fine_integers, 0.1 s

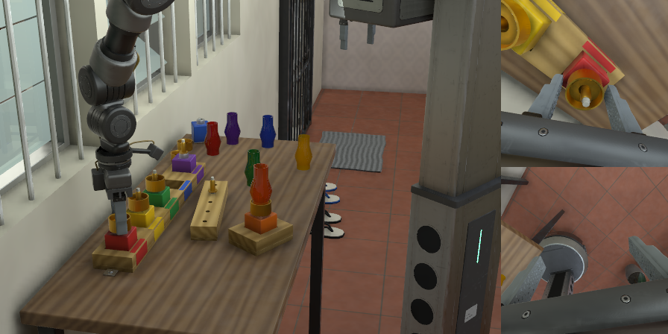R 515 -367 1057, 0 0 -100, 0 -100 0, 110. L 239 646 885, 0 0 -100, -91 40 0, 55. Base. Camera -908 1288 1511, 70 -61 -37, -65 -76 -1
51509,-36666,105720,-31416,1,15,11000,23909,64614,88540,-17143,26325,41,5524,0,0,0

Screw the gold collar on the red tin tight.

51521,-36676,105730,-31413,3,8,11000,23852,64608,88528,-17799,25910,57,3624,1,1,-1
